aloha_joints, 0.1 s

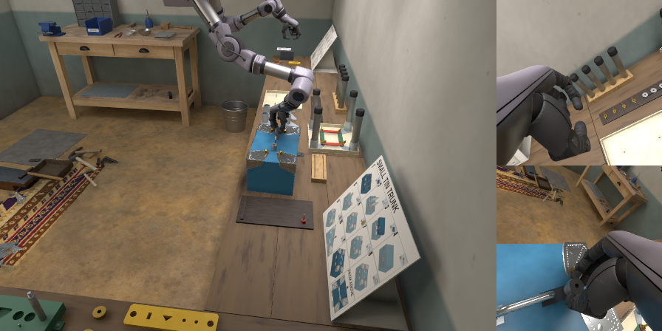R joints 33 16 46 36 -109 -141, 440 -371 974, 1 0 -100, -67 74 0, 19, tips 14 26 124, 22 60 125, 5 59 125, -11 40 65, -27 38 59. L joints -3 24 123 15 -79 17, 461 359 1163, 5 0 -100, -100 -8 -5, 7, tips 15 -31 108, 22 -62 109, 5 -43 74, -11 -40 66, -27 -38 59. Torso joints 717. Base. Camera 491 -1648 1623, -11 83 -55, 99 14 0
[-0.049, 0.416, 2.147, 0.258, -1.380, 0.302, 0.07, 0.015, -0.031, 0.108, 0.022, -0.062, 0.109, 0.005, -0.043, 0.074, -0.011, -0.040, 0.066, -0.027, -0.038, 0.059, 0.570, 0.279, 0.798, 0.631, -1.904, -2.470, 0.20, 0.014, 0.026, 0.124, 0.022, 0.060, 0.125, 0.005, 0.059, 0.125, -0.011, 0.040, 0.065, -0.027, 0.038, 0.059, 0.717, 0.000, 0.000, 0.000]

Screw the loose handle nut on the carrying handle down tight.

[-0.049, 0.415, 2.147, 0.257, -1.380, 0.301, 0.08, 0.015, -0.031, 0.108, 0.022, -0.063, 0.109, 0.005, -0.044, 0.074, -0.011, -0.040, 0.065, -0.027, -0.038, 0.060, 0.413, 0.375, 1.042, 0.922, -1.768, -2.008, 0.03, 0.016, 0.041, 0.120, 0.021, 0.052, 0.123, 0.005, 0.052, 0.121, -0.011, 0.040, 0.063, -0.027, 0.038, 0.056, 0.717, 0.000, 0.000, 0.000]
